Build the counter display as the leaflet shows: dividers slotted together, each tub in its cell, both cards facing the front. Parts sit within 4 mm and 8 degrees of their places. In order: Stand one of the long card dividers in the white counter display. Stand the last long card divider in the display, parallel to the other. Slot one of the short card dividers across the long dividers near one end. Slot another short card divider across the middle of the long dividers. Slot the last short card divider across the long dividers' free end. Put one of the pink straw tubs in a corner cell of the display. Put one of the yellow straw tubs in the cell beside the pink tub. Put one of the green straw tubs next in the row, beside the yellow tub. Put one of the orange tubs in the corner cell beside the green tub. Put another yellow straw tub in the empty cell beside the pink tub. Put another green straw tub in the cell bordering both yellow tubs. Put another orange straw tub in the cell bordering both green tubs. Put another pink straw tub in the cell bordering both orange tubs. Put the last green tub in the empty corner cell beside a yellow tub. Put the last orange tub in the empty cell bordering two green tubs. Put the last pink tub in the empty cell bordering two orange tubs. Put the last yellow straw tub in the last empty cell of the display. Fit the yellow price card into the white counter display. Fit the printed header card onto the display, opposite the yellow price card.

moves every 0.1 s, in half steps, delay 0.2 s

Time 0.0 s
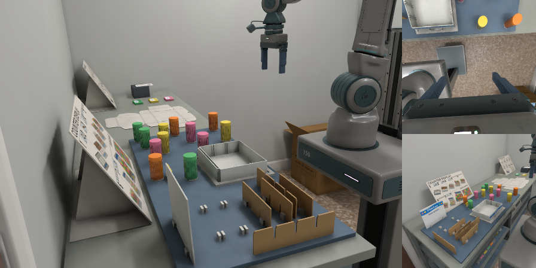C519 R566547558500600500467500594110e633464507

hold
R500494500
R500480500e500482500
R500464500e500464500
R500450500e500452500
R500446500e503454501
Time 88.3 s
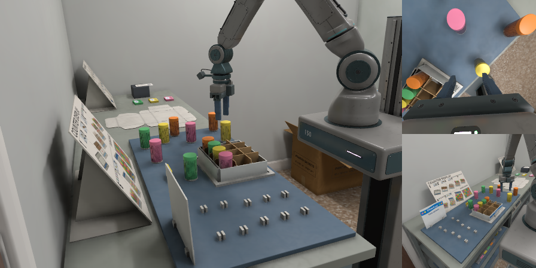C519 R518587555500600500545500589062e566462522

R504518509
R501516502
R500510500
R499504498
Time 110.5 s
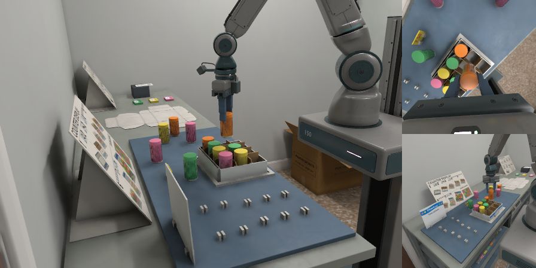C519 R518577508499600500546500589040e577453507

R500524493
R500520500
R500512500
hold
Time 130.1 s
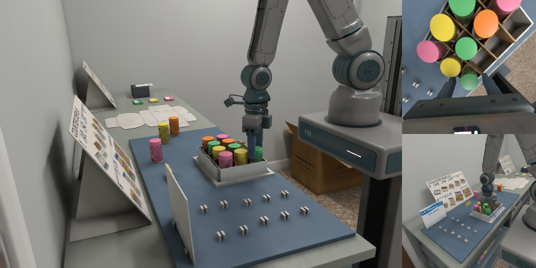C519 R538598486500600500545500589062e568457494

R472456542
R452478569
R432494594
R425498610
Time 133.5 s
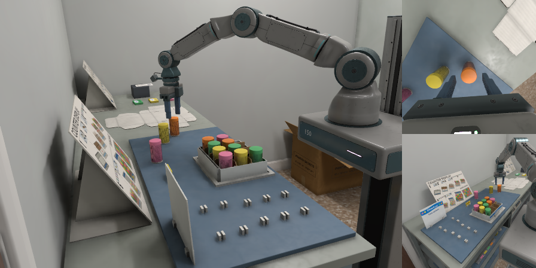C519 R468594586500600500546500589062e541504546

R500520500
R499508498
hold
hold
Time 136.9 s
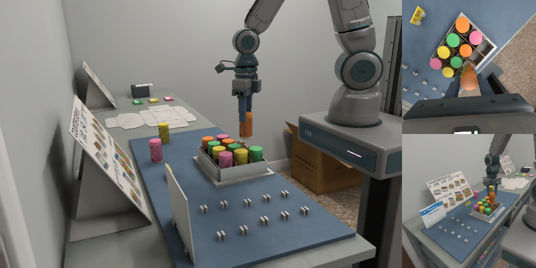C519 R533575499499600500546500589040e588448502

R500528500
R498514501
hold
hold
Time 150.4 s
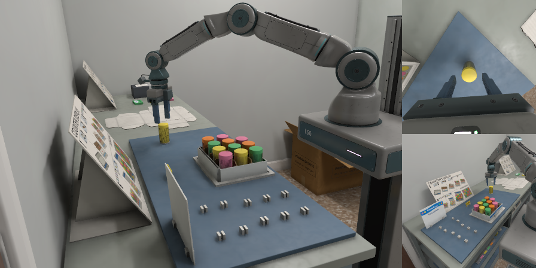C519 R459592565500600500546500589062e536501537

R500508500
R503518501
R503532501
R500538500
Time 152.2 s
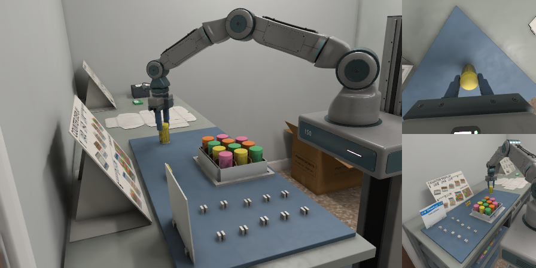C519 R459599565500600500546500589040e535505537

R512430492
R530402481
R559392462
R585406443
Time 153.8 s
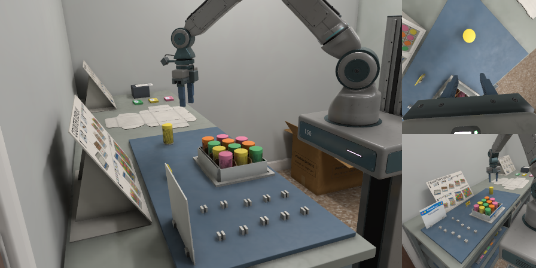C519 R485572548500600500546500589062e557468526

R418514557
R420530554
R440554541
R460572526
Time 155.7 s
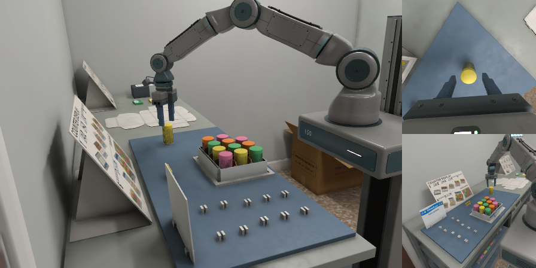C519 R463595562500600500546500589062e537498535

R499506498500500500500
hold
R500500500
hold
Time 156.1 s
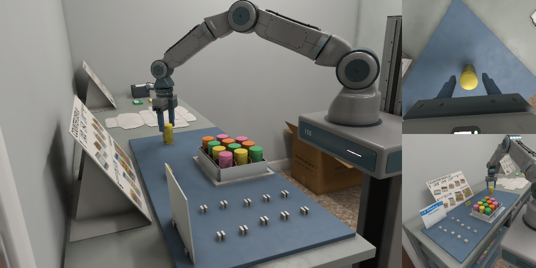C519 R463599562500600500546500589062e537499535

hold
hold
R500500500500500500475
hold
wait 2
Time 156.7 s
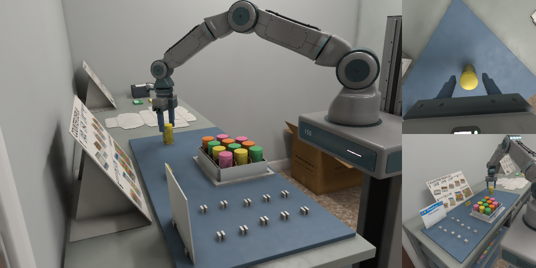C519 R463599562500600500546500589040e537499535

R500498500
R500488500
R502472499
R510438494
R524408485
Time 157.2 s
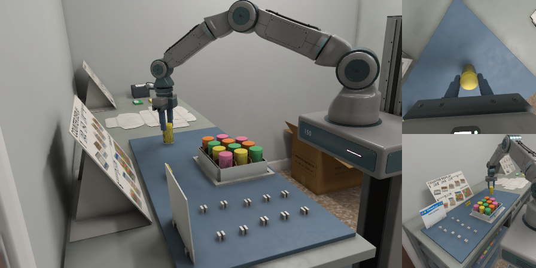C519 R463598562500600500546500589040e537499535

R556390464
R586394445
R610422427e593378459
R620454421
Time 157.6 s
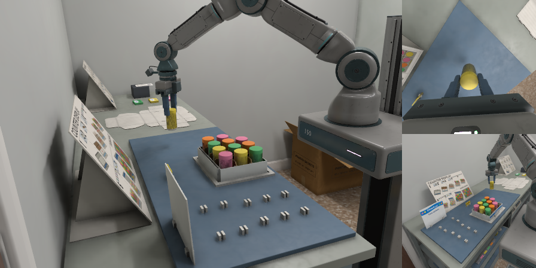C519 R471580557500600500546500589040e543486532

R625482420
R625494420
R625500417
R625500420
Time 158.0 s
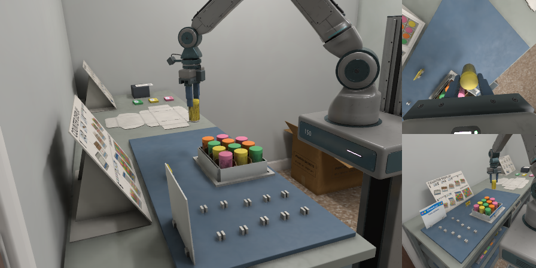C519 R494572542499600500546500589040e562464523

R613500428
R598502437
R572514454
R547528470
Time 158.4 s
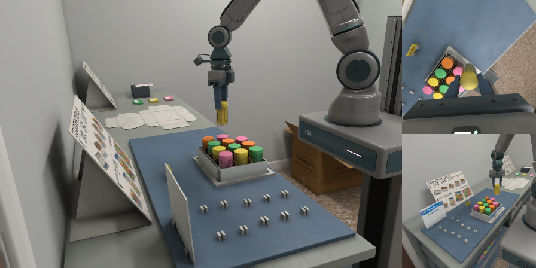C519 R520572526499600500546500589040e581451512

R524542485
R508548495
R502538499
R500522500
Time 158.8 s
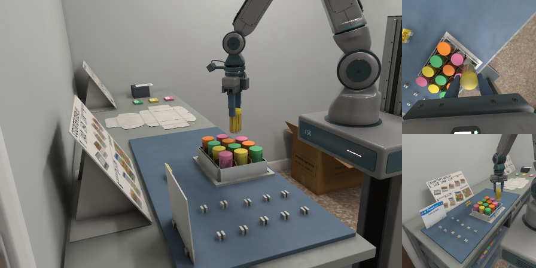C519 R526578522500600500546500589040e582450511

R500508500
hold
hold
hold
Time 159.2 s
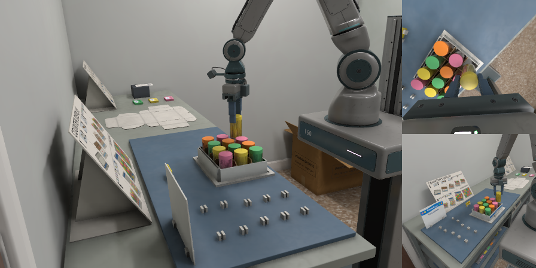C519 R527582521500600500546500589040e578452512

R500504500
R500510500500498500500
R500528500
R498542501
R500554500
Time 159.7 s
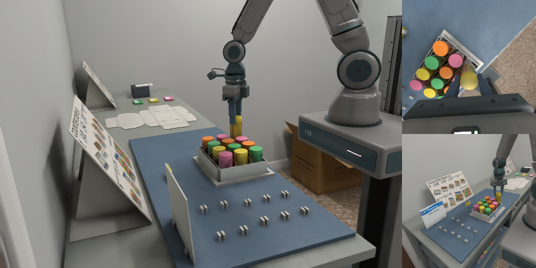C519 R527584522500600500545500589040e577453512

R500554500
R502548499
R500536500
R500522500
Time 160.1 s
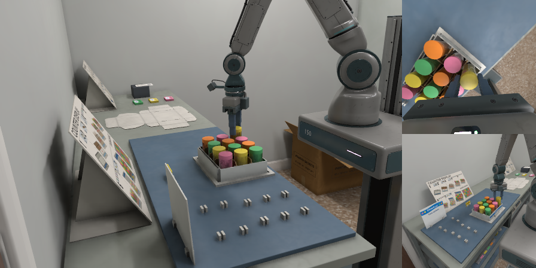C519 R526594522500600500545500589040e569457515

R500512500
hold
hold
hold
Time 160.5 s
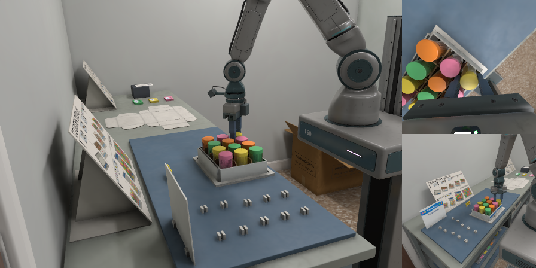C519 R526598522500600500545500589040e564460515

R500500500500500500522
hold
hold
hold
R500494500
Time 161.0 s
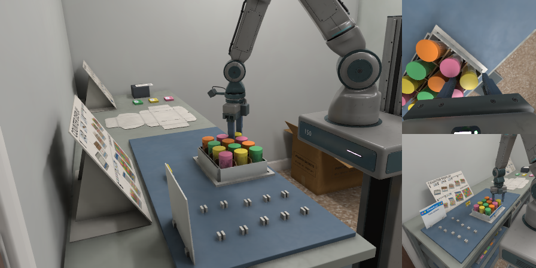C519 R526598522500600500545500589062e564460515

R500484500
R499470498
R495456496500498500500
R479456485500492500500e527482494
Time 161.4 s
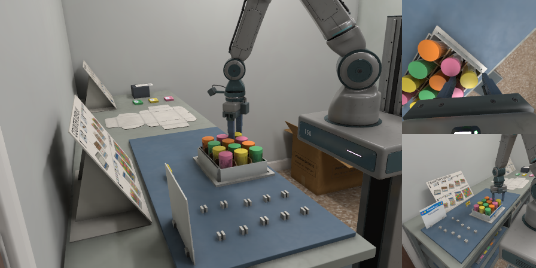C519 R526596522500600500545500589062e565460515

R454472470500482500500
R425490450500470500500
R402500432500458500500
R388500422500452500500
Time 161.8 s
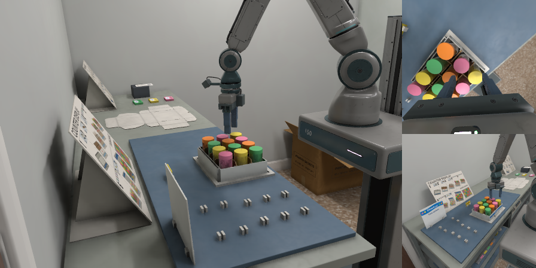C519 R521589518500600500538500593062e569457514

R385500421500452500500
R385500421500452500500
R385500421500452500500
R393500426499454503500
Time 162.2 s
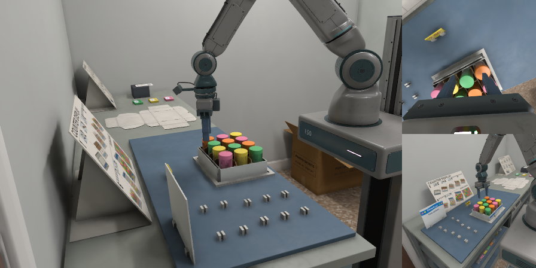C519 R499589503500600500506500600062e558464510

R406502435499460503500
R428512451498470501500
R451530468500480500500
R473546484500490500500e467542500
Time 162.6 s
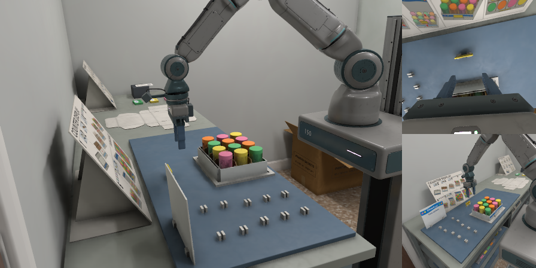C519 R477590487500600500474500597062e543477505

R490552495
R497544499
R500528500499498503500
R500512500
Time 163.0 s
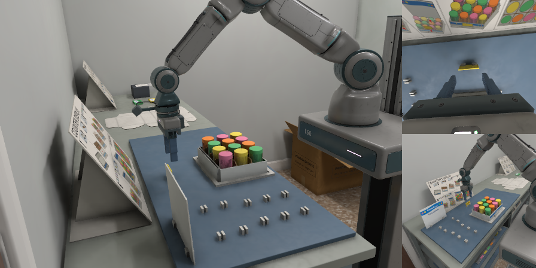C519 R473599485501600500470500595062e538484505

R500504500
hold
hold
hold
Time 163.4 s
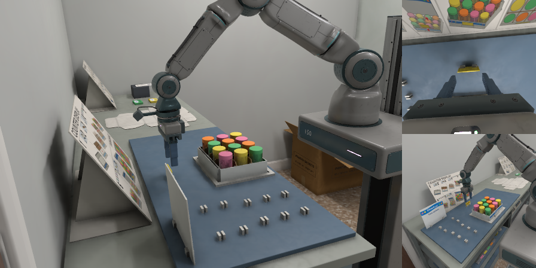C519 R473601485500600500469500595062e537485505

R500508500500500500514
R500520500
R500536500
R500542500
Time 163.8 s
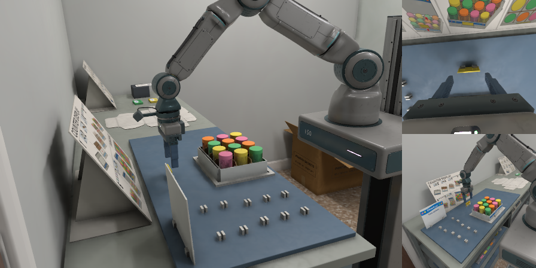C519 R473602485500600500469500595076e537485504

R500536500
R498520501
R500508500
hold
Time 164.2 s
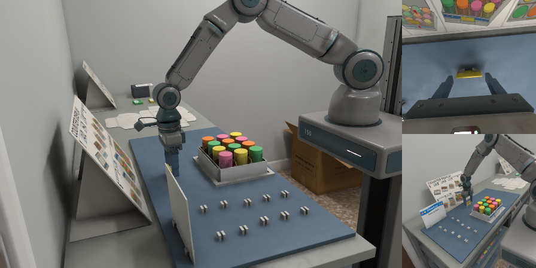C519 R473609485500600500469500595076e534489504

hold
hold
R500498500500500500482
hold
hold
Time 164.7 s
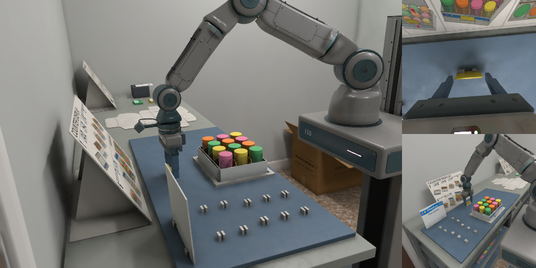C519 R473610485500600500469500595076e534490504

hold
R500496500
R500486500
R504460502
R512428504
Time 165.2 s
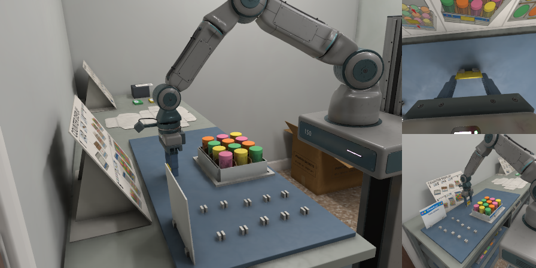C519 R473609485500600500469500595059e534490504

R538402511
R573388522
R605398535
R626420540
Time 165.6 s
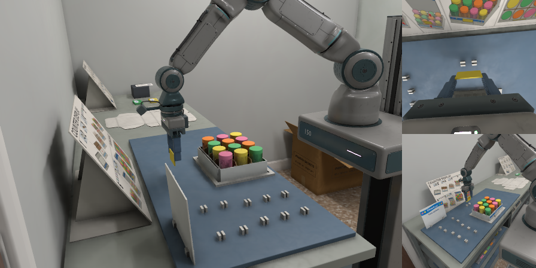C519 R478595486499600500469500595059e540481505

R634452542501500497500
R637478543
R637494543
R637500543
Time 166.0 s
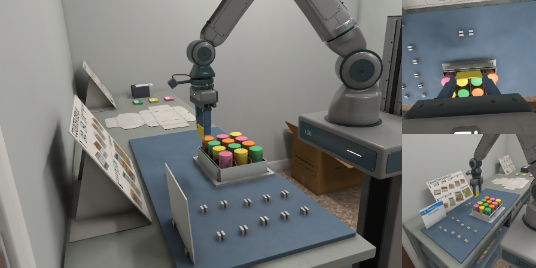C519 R502580494499600500469500595059e561461508

R630502540
R622502538
R600510531
R572524523
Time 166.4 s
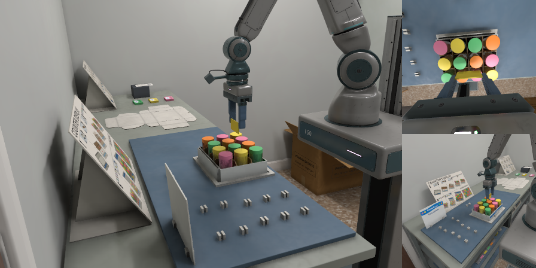C519 R532580503500600500469500595059e583450509

R542550513
R520574509e431528523
R508582502e414538517
R502574499
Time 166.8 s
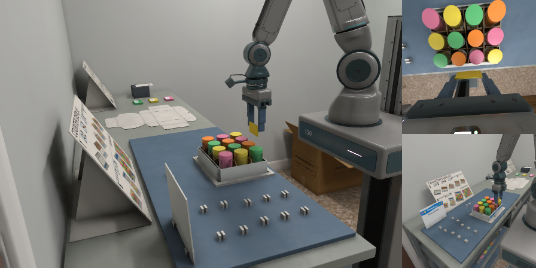C519 R542587507500600500469500595059e584449509

R502554499
R500532500
hold
R498504501
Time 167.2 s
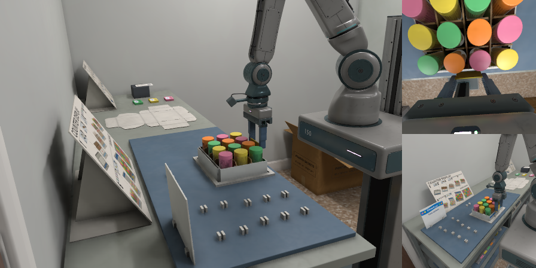C519 R543600507500600500469500595059e569457511

R500500500
hold
hold
R500500500
R497502499
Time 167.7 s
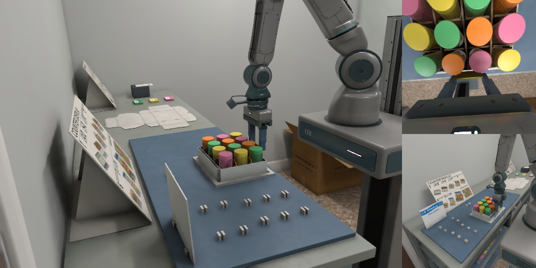C519 R543601507500600500469500595059e567458510

R494506499
R494508499
R494508499
R494508499500502500500
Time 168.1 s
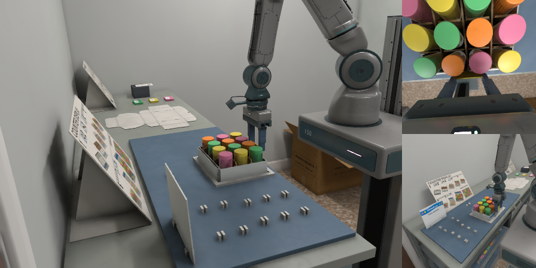C519 R542602507500600500469500595059e566458510

R496508498
R497508499
R498508501
R500508500
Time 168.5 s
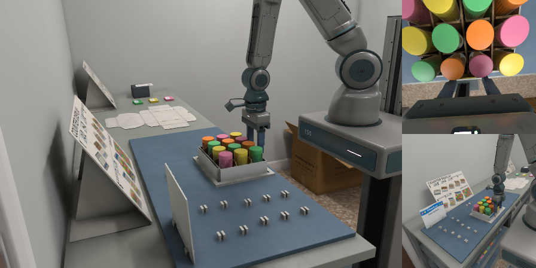C519 R541603507500600500470500595059e564460510

R500510500
R500510500
R500512500
R500512500
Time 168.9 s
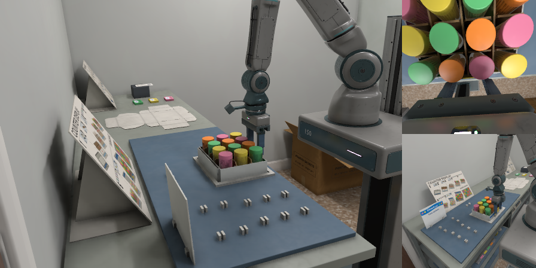C519 R541605507500600500470500595059e562461509

R500512500
R500510500
R500510500
R500512500
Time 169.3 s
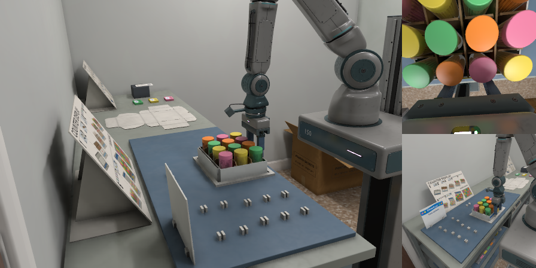C519 R541608507500600500470500595059e559463508

R500512500
R500512500
R500512500
hold
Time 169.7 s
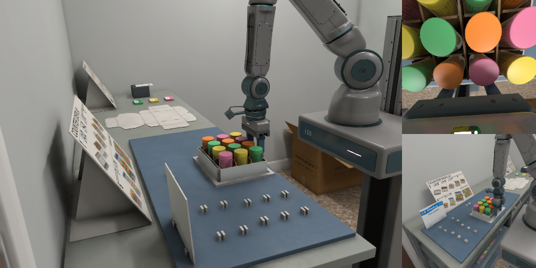C519 R541610507500600500470500595060e557464508

R500500500
hold
hold
hold
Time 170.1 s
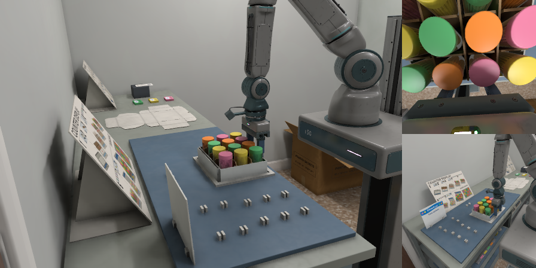C519 R541610507500600500470500595060e556465507

hold
hold
R500500500500500500516
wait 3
R500496500
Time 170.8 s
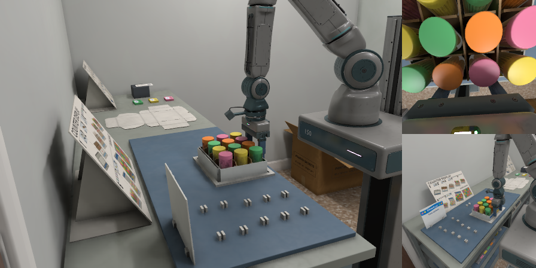C519 R541610507500600500470500595075e556465507

R500486500
R500468500
R500436500
R500408500
R499390498500498500500
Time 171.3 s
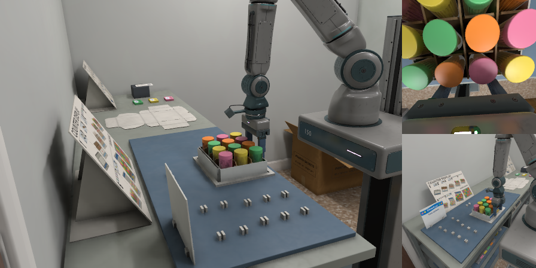C519 R541607507500600500470500595075e559462508

R493386485500492500500
R473388458500480500500
R456398428499466498500
R439426401499452498500
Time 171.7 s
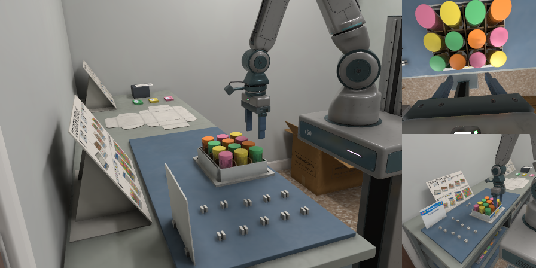C519 R540584505500600501467499594075e586449509

R428458384499444498500
R421484377500440500500
R420496375500440500500
R423500376498440501500
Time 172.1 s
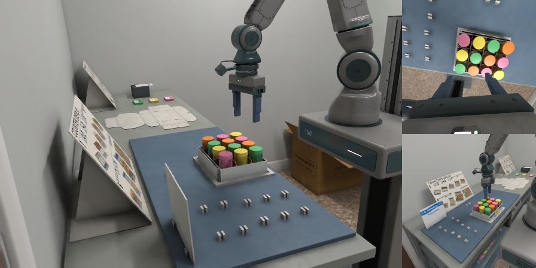C519 R530571488500600501442500581075e587448505

R424500378498442501500
R424500378498442501500
R424500378498440501500
R424500378498440501500
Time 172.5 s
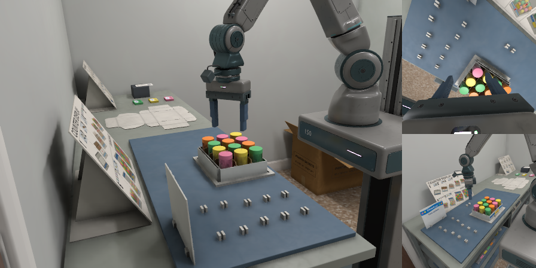C519 R514571464500600501414500551075e570455501

R425500379498442501500
R425500379498442501500
R428500384500444500500
R433500396501450502500e439580442
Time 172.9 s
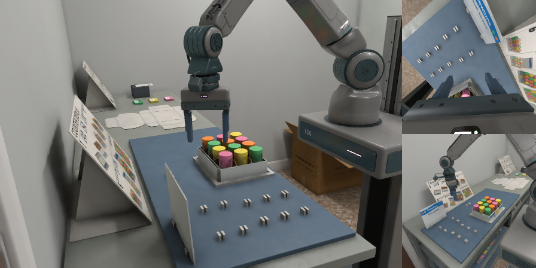C519 R499571439500600500401500512075e552468493

R445502414499458503500
R461502439498470501500
R477504465498482501500
R489508483498492501500
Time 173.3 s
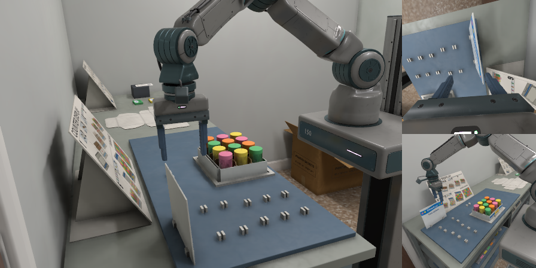C519 R486571418500600501403500477075e540483481

R497510495
hold
R498502501
hold
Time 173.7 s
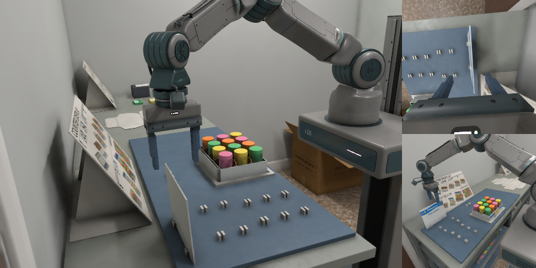C519 R483572413500600500405500468075e538488477

hold
hold
R502500499500500500460
R501500497500500500460
